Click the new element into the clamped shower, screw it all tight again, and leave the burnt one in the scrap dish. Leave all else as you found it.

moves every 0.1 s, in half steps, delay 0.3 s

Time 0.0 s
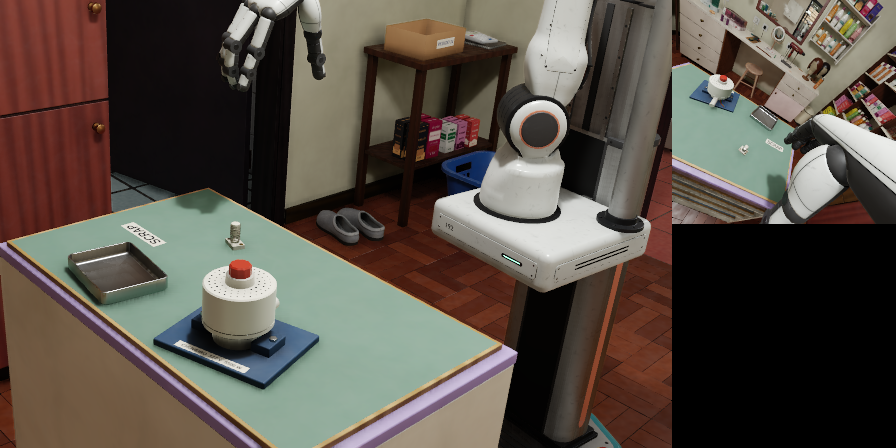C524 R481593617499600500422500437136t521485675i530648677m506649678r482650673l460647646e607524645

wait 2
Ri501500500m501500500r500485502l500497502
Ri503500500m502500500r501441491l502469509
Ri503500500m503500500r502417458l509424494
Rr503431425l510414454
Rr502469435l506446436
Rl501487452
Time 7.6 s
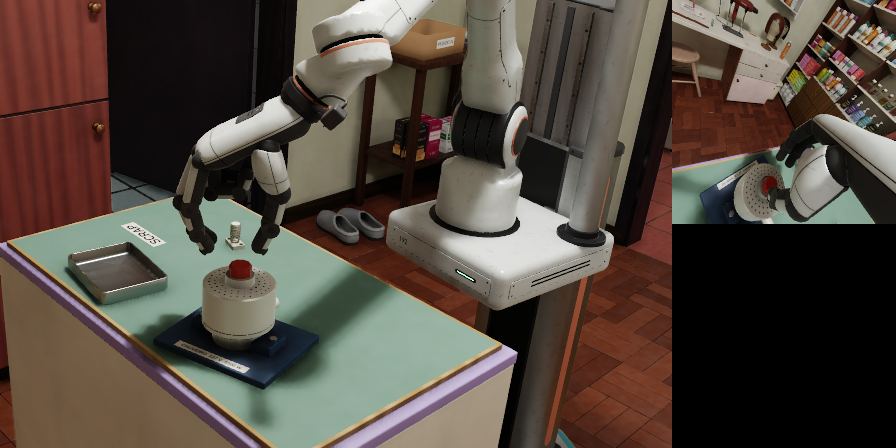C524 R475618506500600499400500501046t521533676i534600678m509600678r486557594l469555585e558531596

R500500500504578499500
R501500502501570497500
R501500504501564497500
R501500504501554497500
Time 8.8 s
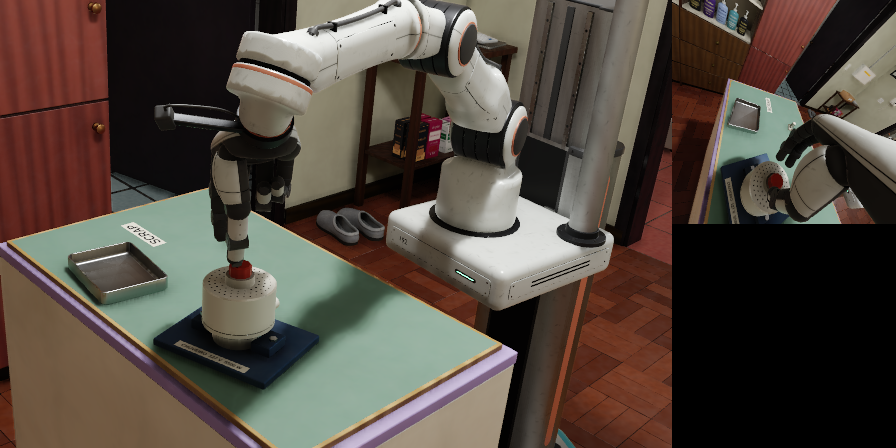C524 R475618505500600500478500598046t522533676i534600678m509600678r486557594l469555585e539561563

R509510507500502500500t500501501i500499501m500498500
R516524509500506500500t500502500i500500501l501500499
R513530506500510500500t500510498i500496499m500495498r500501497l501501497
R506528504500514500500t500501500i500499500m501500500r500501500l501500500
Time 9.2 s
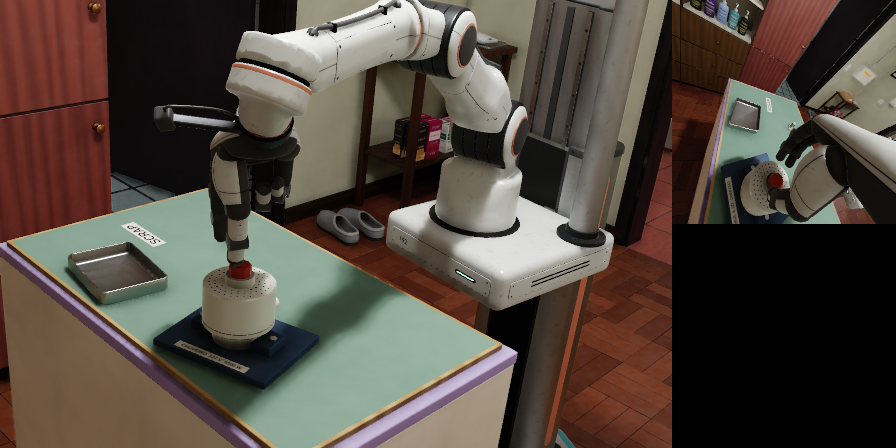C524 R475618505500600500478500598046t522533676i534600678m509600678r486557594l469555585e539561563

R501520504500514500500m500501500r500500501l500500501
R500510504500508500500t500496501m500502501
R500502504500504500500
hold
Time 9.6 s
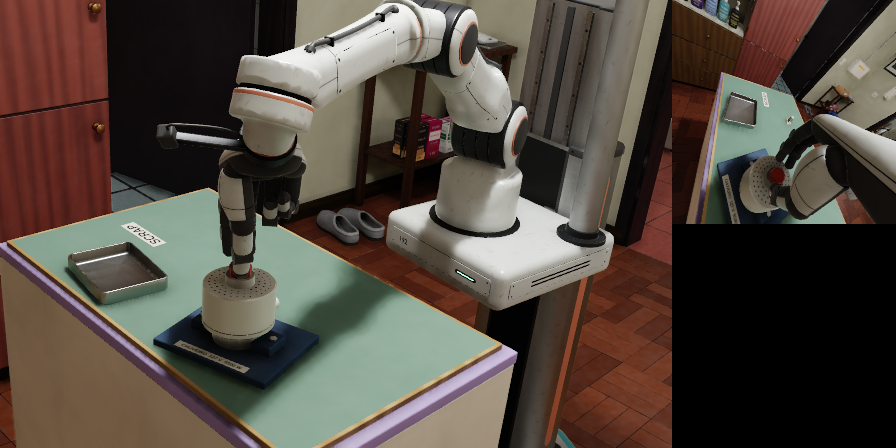C524 R477624505500600500485500599037t522539676i534597678m509596677r486557592l470556583e539561563

hold
Rt500503500i500496500m500497500
R501500504t500505500i500493500m500495500
Rt500505500m500495500
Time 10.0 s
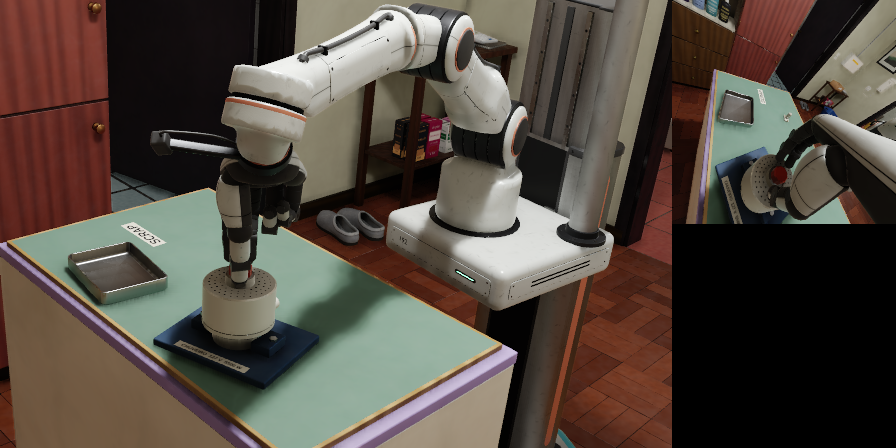C524 R477626506500600500490500599042t521535677i534598678m509598678r486557594l469555585e538562562

Rt500504500i500493500m500495500
Rt500504500i500493500m500495500
Rt500504500i500493500m500495500
Rt500504500i500496499m500495500
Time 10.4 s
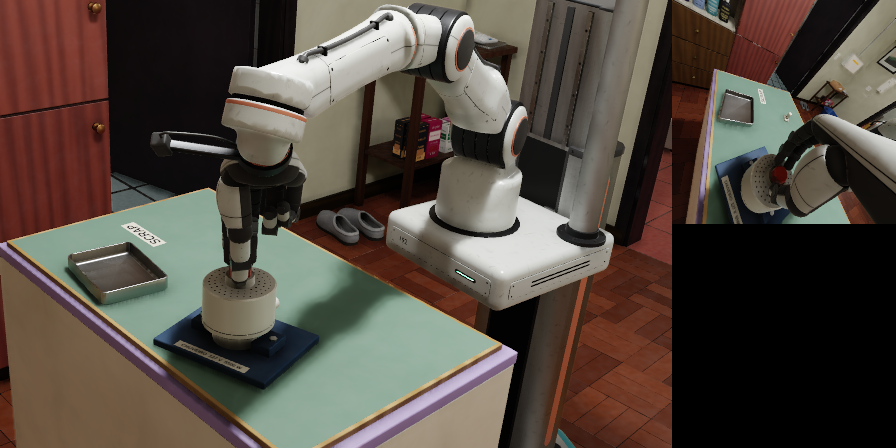C524 R477626506500600500490500599033t522539677i534592678m509594678r486557594l469555585e538562562

Rt499500500m500499500
Rt501511497i499492498m500495498r500500498l501500498
R499498503500494500500t502522493i498487496m500490495r500500496l501501496
R500498504500476500500t502522493i498487496r500500496
R500496504500456500500t502522494i498487496m499489496r500500496l501501496
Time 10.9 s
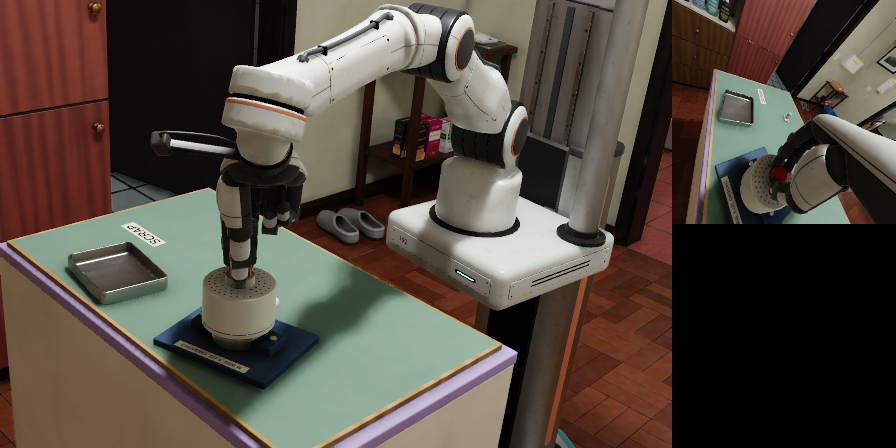C524 R477626506500600500490500599024t522542677i534587678m509588678r486557594l469555585e538562562

R501496504498440501500t502524493i497487496m499489496r500500496l501501497
R501496504498430501500t502527491i497485495m499488495r500501496l501501497
R501496504498424501500t503530489i497484494m500487494r500501496l500501497
R501496504500418500500t503532488i497483494m500487494r500501496l500501497
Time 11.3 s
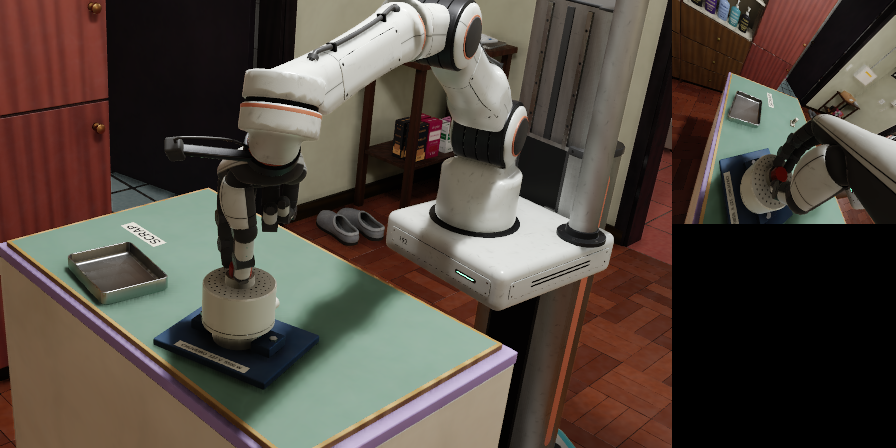C524 R477626506500600501472499596021t522544676i534585678m509587677r486557589l470556580e542557565

R501496504498414501500r500501496l500501497
R500498504498414501500r500501496l500501497
R500496506498412501500
R500498504498412501500t503531489r499502498l500501498
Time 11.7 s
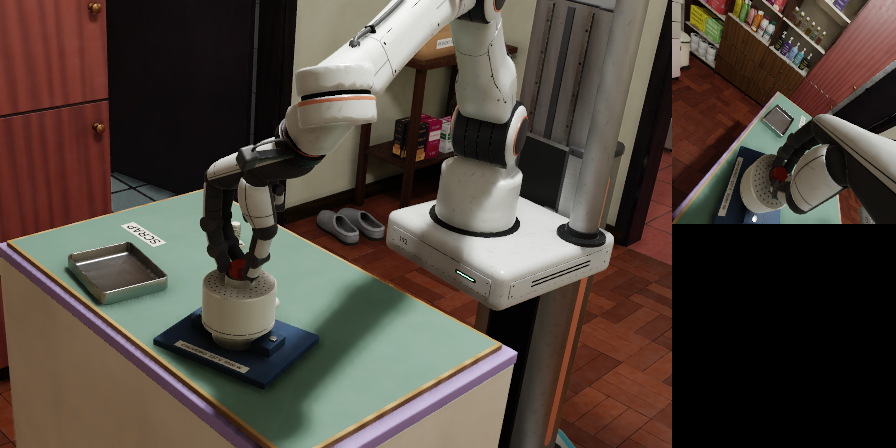C524 R477626506501600501424500565020t522544676i535584678m509586677r486558584l470558576e551541578

R500498506496422501500
R500496506496444501500
R500498504498464501500
R500498504498480501500
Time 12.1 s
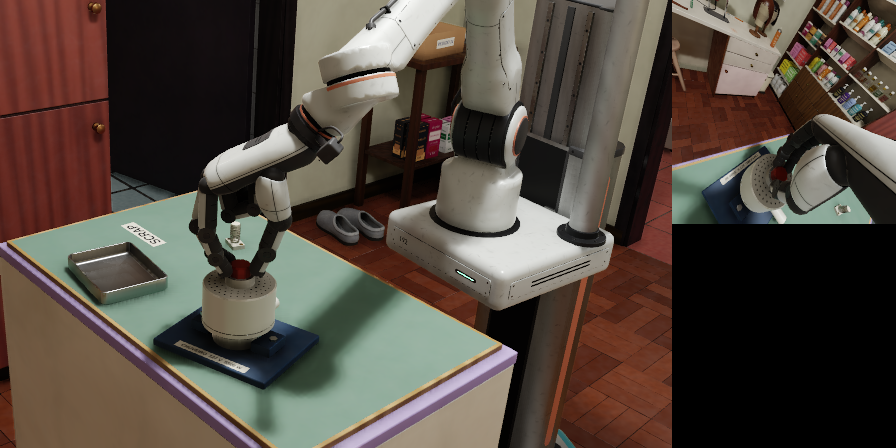C524 R477626506501600501400501504020t522544676i534584678m509586677r486559580l469559573e558531595

R500498504498492501500
hold
R500498504500500500500t502529490i497484494m499488495r500501499
Rt501522493i497488496m499491497r500502499
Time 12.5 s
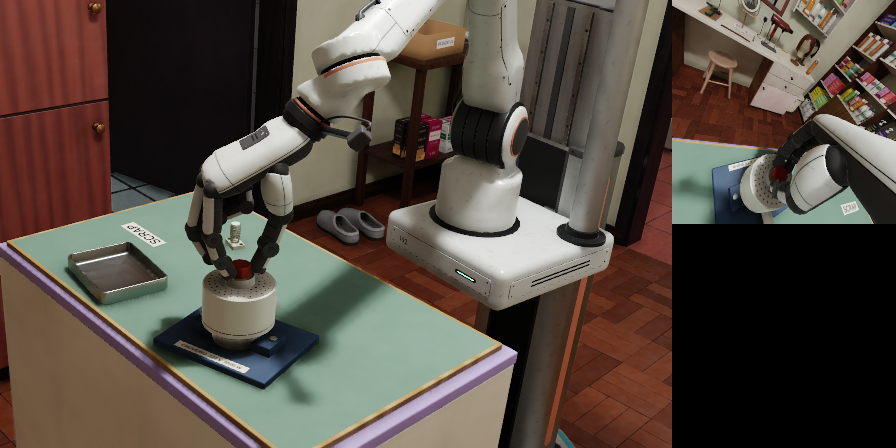C524 R477626506500600500404500473020t522544676i535584678m509586677r486560580l469560572e561528602

Rt501524492i497487495m499491496
Rt500512497i498493498m500495498r499500500
Rt500501500i500499500m501500500r500499500
R490496508500502500500t500499500i500501500m501501500
R474494515499508498500t500499500i500501500m500501500
R463494519500514500500t499500500i500502500m500502500
R462496517500514500500t499503499i500503500m500503500
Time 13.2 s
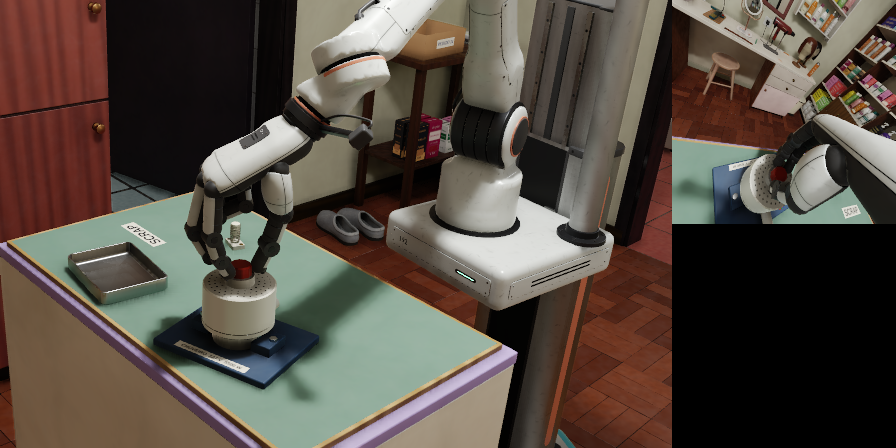C524 R477626506500600500404499472023t523542677i535586679m509587678r486561580l469560572e561528602

R465496510500514500500t502501498i500511499m500509500r500498505l501498505
R466498501501514502500t504501498l500498504
R468498489501514502500i499507500r500496506l501497508
R475496480498514501500r500499507l500499505
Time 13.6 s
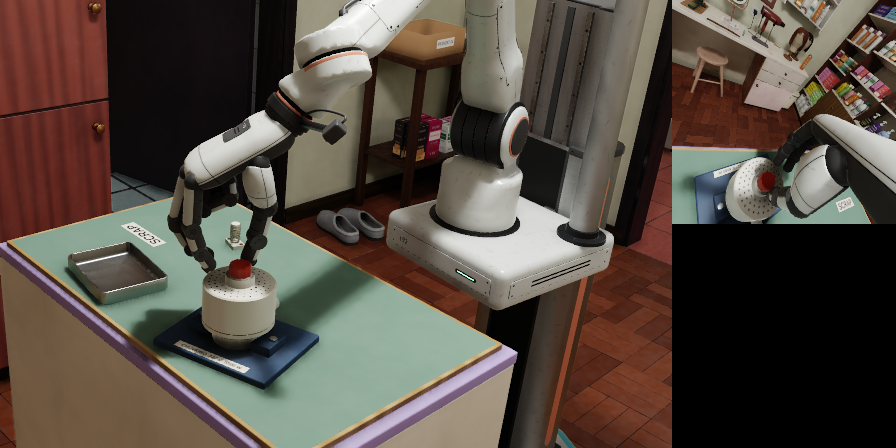C524 R470626510501600500402501481033t518534678i535588679m509590678r486560580l469560572e559529601

R486496471498516501500t506500500l500501504
R502496467501516502500r500501505l501500502
R519498471501516502500t505496501r500500503l501500502
R529498482500514500500t503495502r500500503
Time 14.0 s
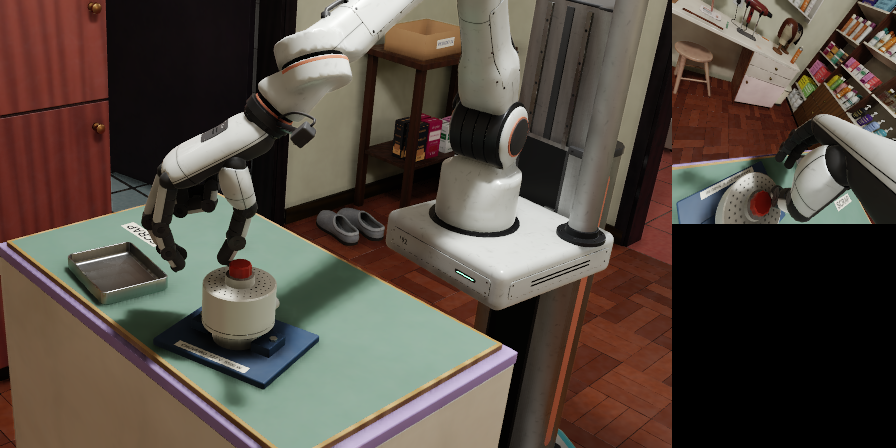C524 R464626507501600500400501491039t518537675i534597678m509597678r486557589l469556581e554531596

R534500493500514500500t501493502l500499502
R536500503500514500500t498493502
R531498513500512500500t496495501
R527498524500512500500t496496501
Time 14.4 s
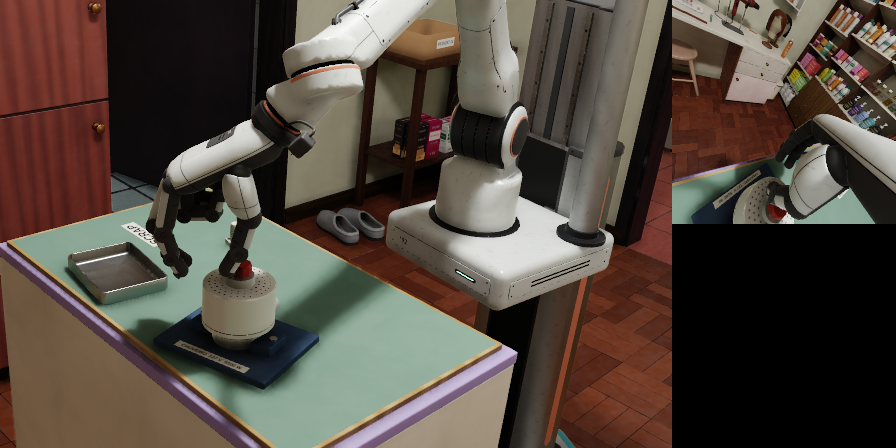C524 R468625501500600500400500503039t526537676i534597678m509597678r486557593l470557583e553534591

R516500530500514500500t495498500
R507500534500514500500
R499498535502512499500t496501499
R490498534502512499500t497503499
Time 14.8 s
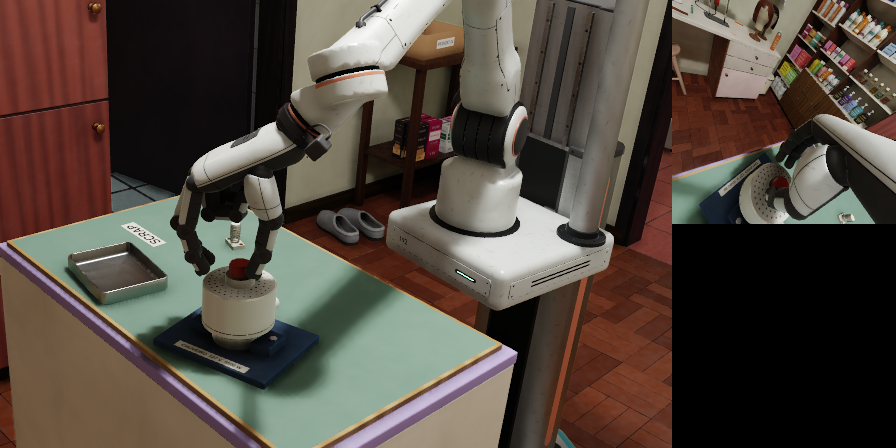C524 R474625505499600499401500513045t524531678i534597678m509597678r486557594l469556584e556533592

R479498528500514500500t498505499
R471498520500514500500t499505499
R470496510500514500500t502506500
R469498497500514500500t504506500
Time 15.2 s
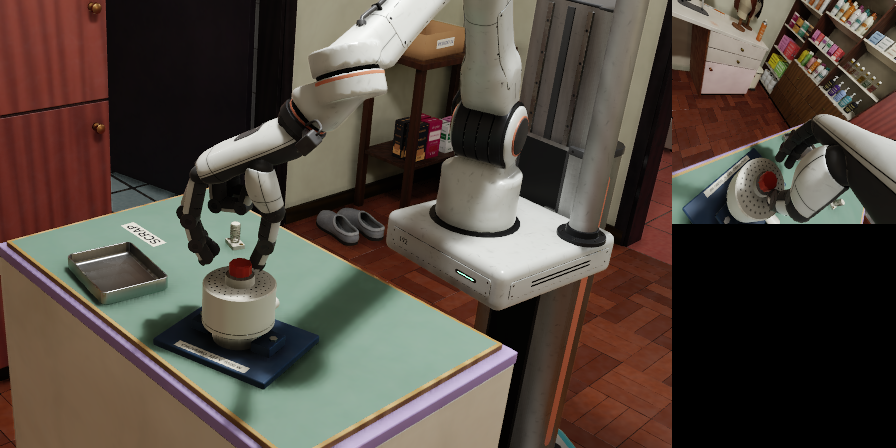C524 R473626512500600500403500524046t519530677i534597678m509597678r486557594l469556584e557532594

R473498485500514500500t505505500
R481498473500514500500t506502500
R496498469500514500500t506499500
R511500470500514500500t505496501
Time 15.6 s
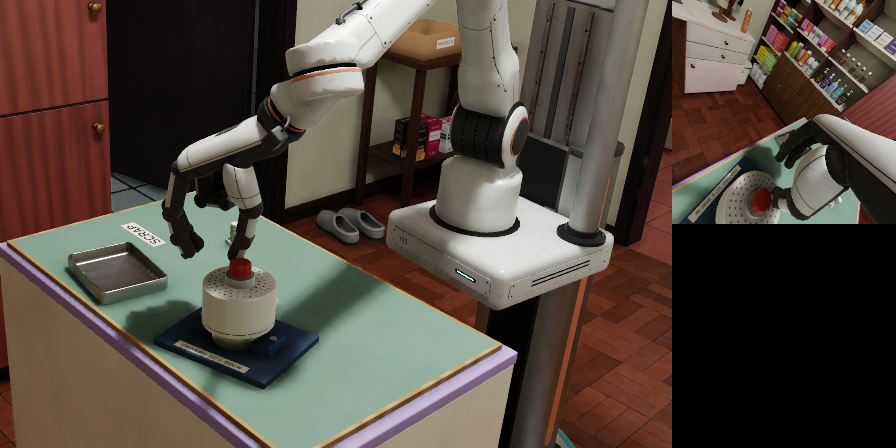C524 R466625513500600500406500534039t517537676i534597678m509597678r486557594l469556584e554533591

R523500476500514500500t503495501
R531498485500512500500t500493501
R533498497500512500500t497493501
R533498506500514500500t496494501
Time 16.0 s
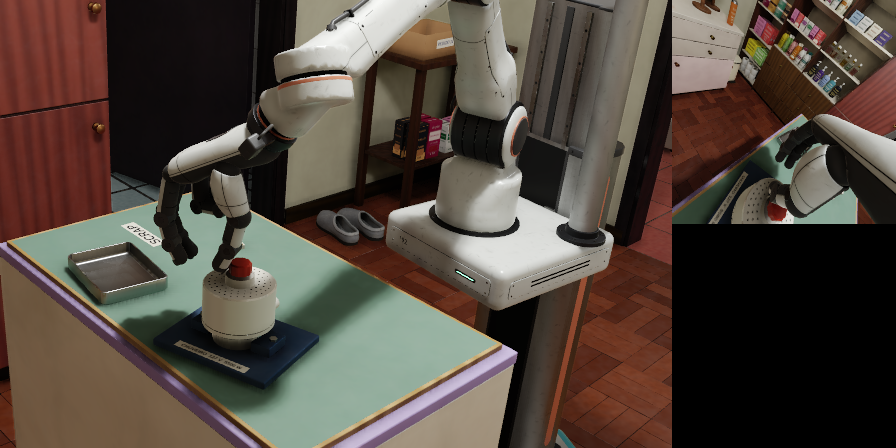C524 R465625507500600500410500543035t524541676i534597678m509597678r486557594l469556584e550538584

R531498518500514500500t495496501
R524498527500512500500t495498500
R515498533502512499500t495500500
R505498535502514499500t496502499
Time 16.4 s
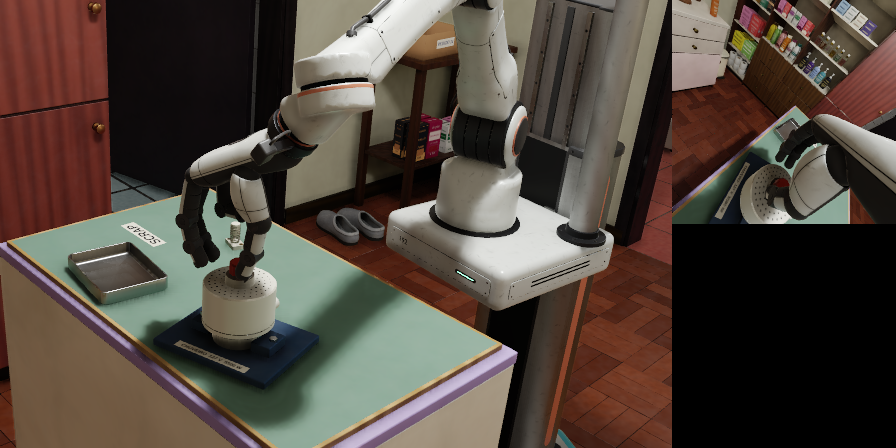C524 R473625506500600500415500553044t525532677i534597678m509597678r486557594l469556584e552539582

R494500535500514500500t497504499
R487500531499514498500t499505499
R478498526499514498500t501506499
R469496519502514499500t503506499
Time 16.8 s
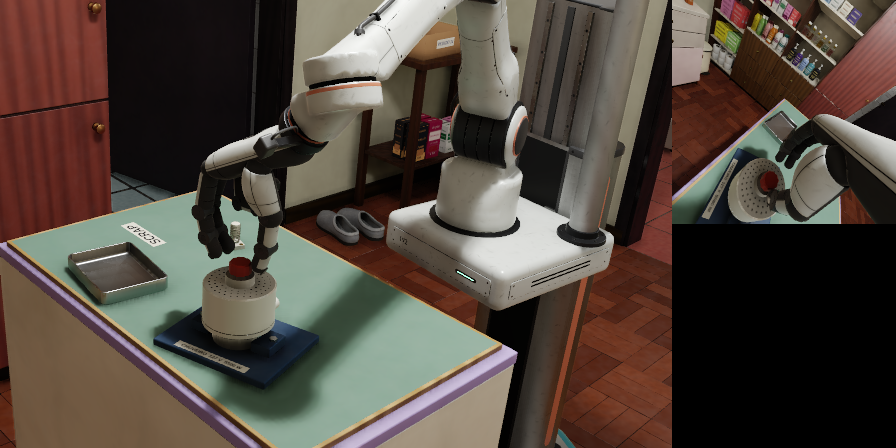C524 R476625511499600500420500561047t520529677i534597678m509597678r486557594l469556584e553537584

R467496504501514502500t505505500
R468498491500514500500t506503500
R478500478500514500500t506499501
R493500471500514500500t504497501
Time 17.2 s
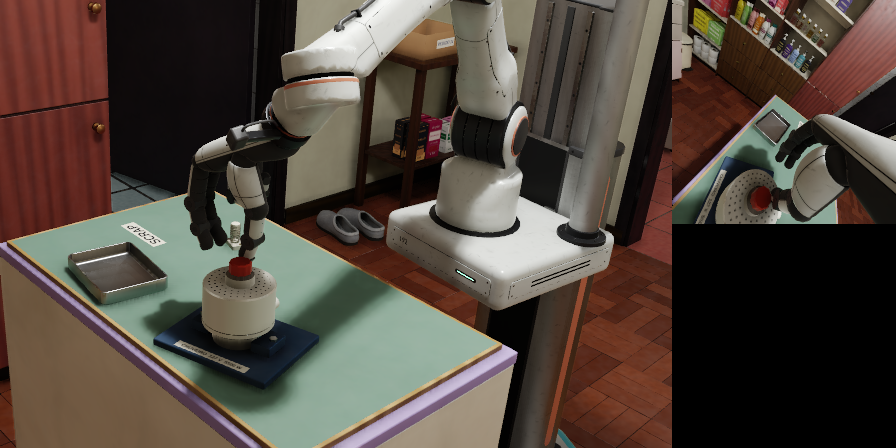C524 R472625517500600500427500568042t516534676i534597678m509597678r486557594l469556584e551538584

R507500469500512500500t502496501
R517498472500512500500t500495501
R526498479500514500500t497494501
R532500489500514500500t496494501
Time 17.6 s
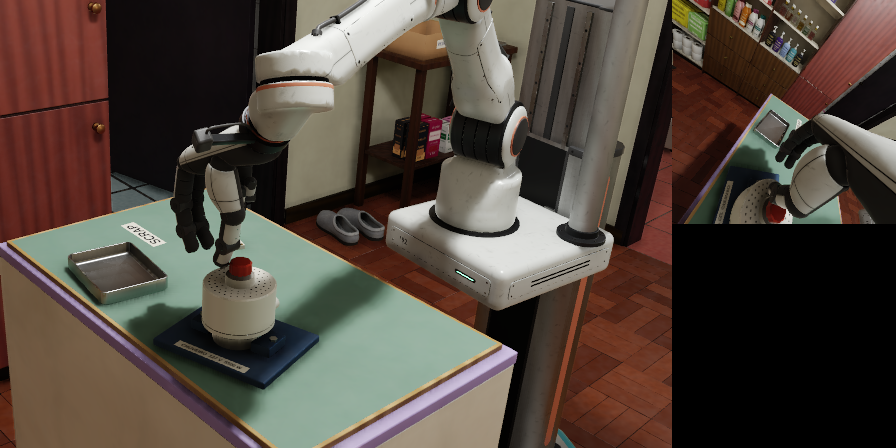C524 R467625512500600500436500577037t525539676i534597678m509597678r486557594l469556584e546544578

R532498500500512500500t495497500
R532498509500512500500
R527498519500514500500t496502499
R522498528500514500500t498503499
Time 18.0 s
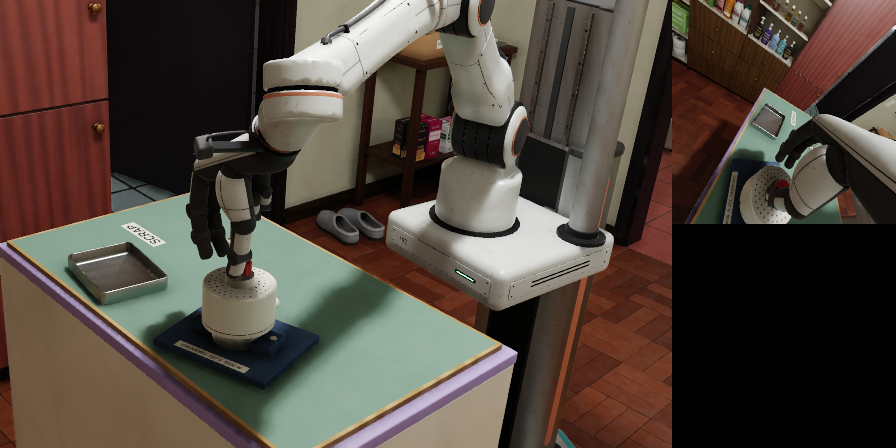C524 R472625508500600500444500583043t525532677i534597678m509597678r486557594l469556584e546548573

R513498532500512500500t499504499
R503498535499512498500
R492498533499514498500t502504500
R482498531502514499500t503504500
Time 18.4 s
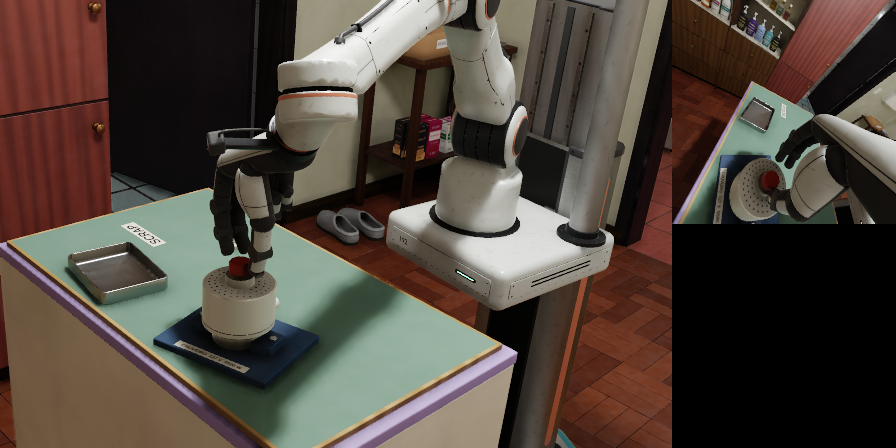C524 R478625511499600500452500588045t519531677i534597678m509597678r486557594l469556584e548546574

R475500523502514499500t504503500
R468500511500514500500t505501500
R466500496500514500500t505498501
R475498482500514500500t504496501
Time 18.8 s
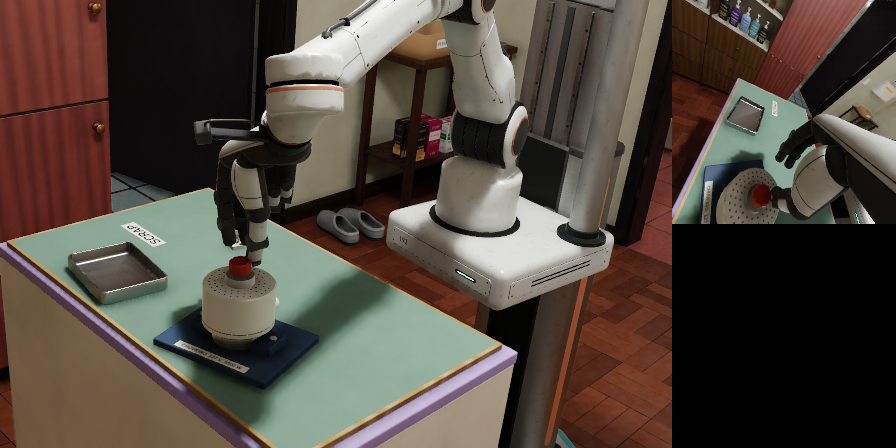C524 R477625518500600500462500593039t518536676i534597678m509597678r486557594l469556584e547544577

R487500473500514500500t502495501
R499500470500514500500t501494501
R511500470500514500500t498494501
R519500473500512500500t497495501
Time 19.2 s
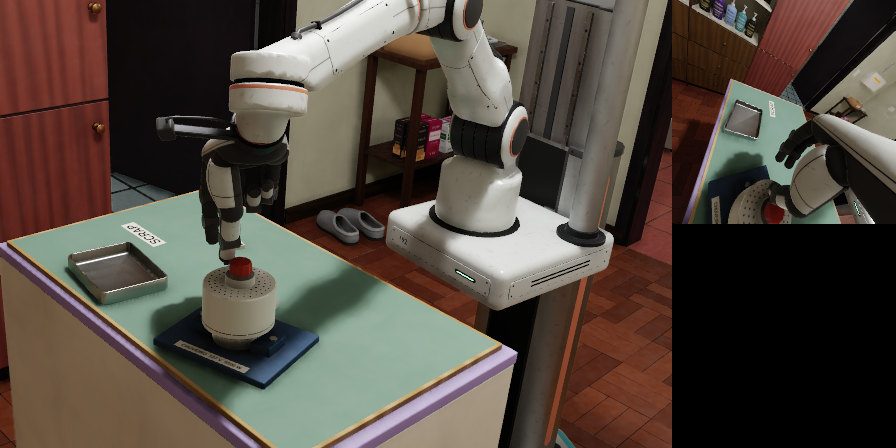C524 R470625516500600500473500596037t524539676i534597678m509597678r486557594l469556584e541550573

R524500475500512500500t496497500
R530500473500512500500t496499500
R525500477498510501500t497501500
R513500488t499503500
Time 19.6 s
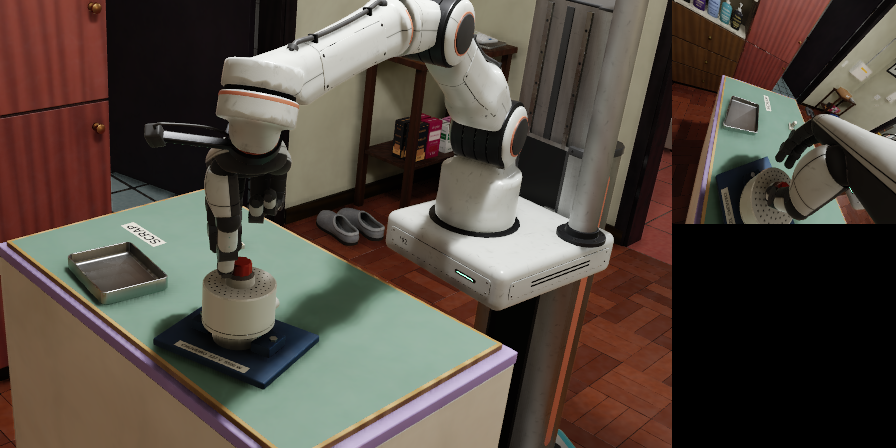C524 R473625510500600500483500599044t524532677i534597678m509597678r486557594l469556584e538558566

Rt500504500
R500498504499500498500
hold
hold
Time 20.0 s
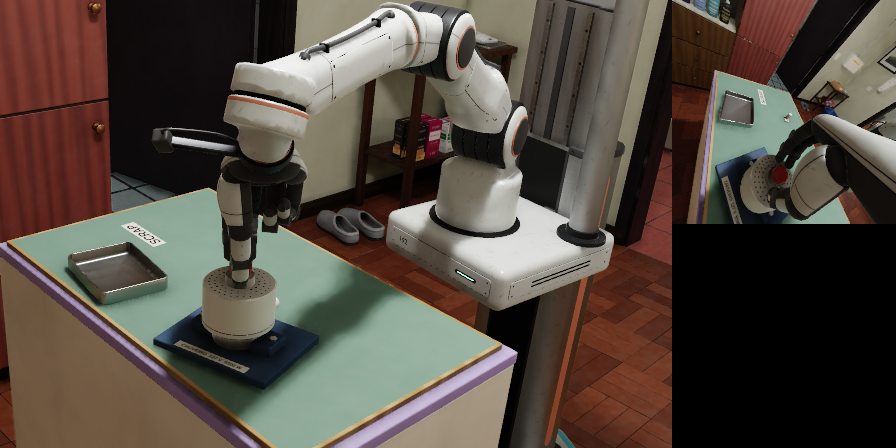C524 R477626506499600500489500599043t521533677i534597678m509597678r486557594l469556584e539562563

hold
R501496502t500506500i500494500m500496501
R501494502
Rt500506500i500494500m500495500
Rt500506500i500494500m500494500
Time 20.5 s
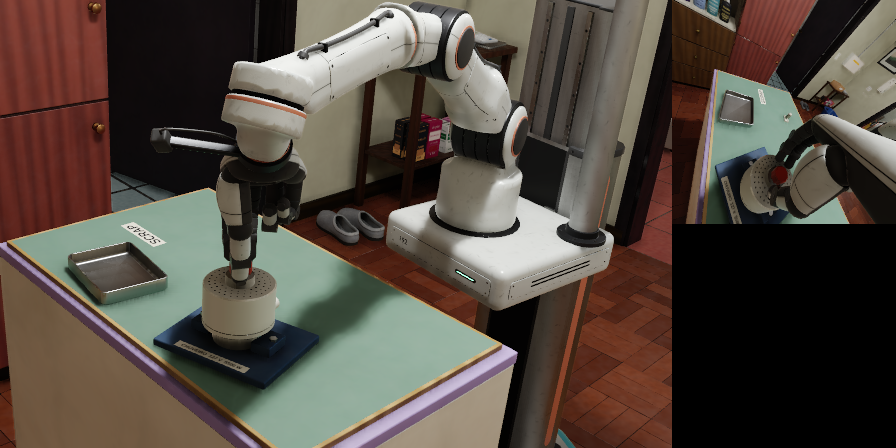C524 R477625506500600500489500599040t521536677i534597678m509597678r486557594l469556584e539562563

Rt500505500i500494500m500494500
Rt500506500i500494500m500494500
Rt500506498i500497499m500497498l501500500
R500498504500496500500t501517494i499493497m499493496r500500497l501500498
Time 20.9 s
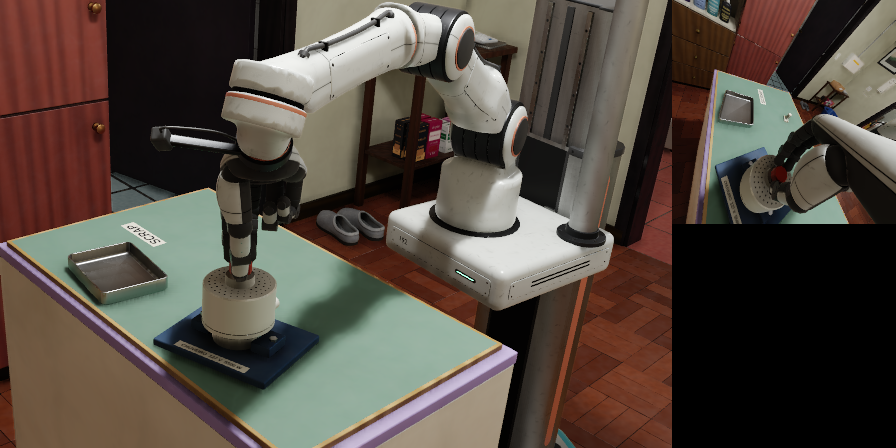C524 R477625506500600500489500599027t522543677i534590678m509591678r486557594l469556584e539562562

R500498504500476500500t502527490i498489495m499489494r500500496l501501496
R501498504500456500500t503529490i498487496m499488495r500500496
R501496504500444500500r500500496l501501496
R501496504498438501500t502527491r500500496l501501497
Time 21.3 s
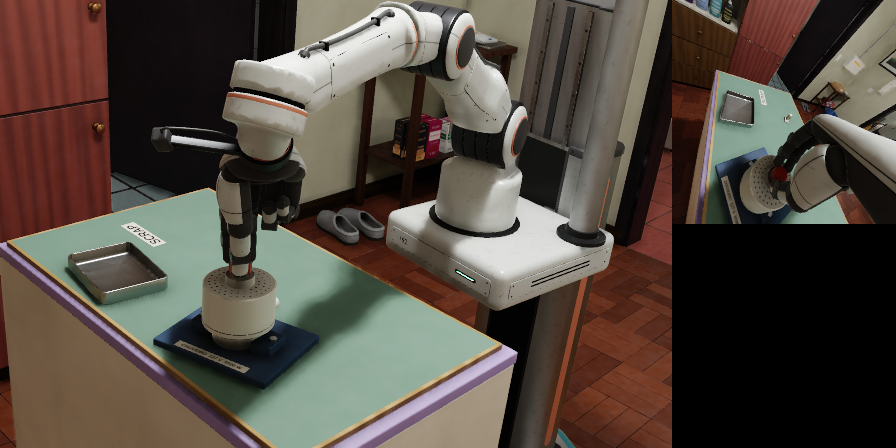C524 R477625506500600500488500599022t522544677i534587678m509588678r486557593l470556584e539562563

R500496504498436501500i497488496r500500496l501501497
R501496504499438503500r500501496l500501497
R501496504499448503500
R500494504498460501500r499501496l500501497
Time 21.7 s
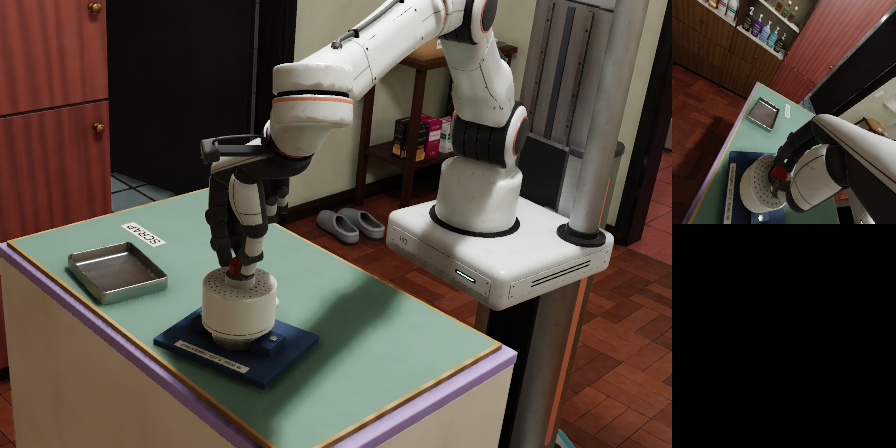C524 R477625506501600500445500584020t522545676i534586678m508588677r486557587l470557578e546550570

R500492504500474500500
R500492504501486502500r499501497l500501497
R500494504
R501496504r500502498
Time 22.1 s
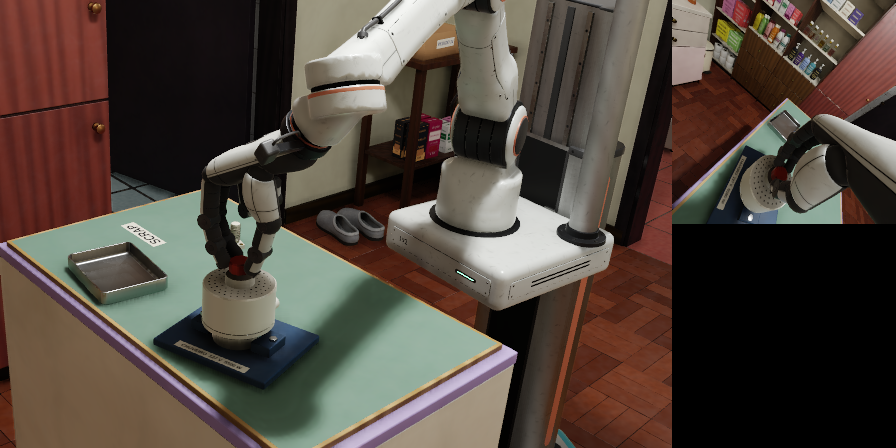C524 R477625506501600500419501559020t522545676i534586678m508587677r486558582l470559574e552540580

R501496504498500501500
hold
hold
hold
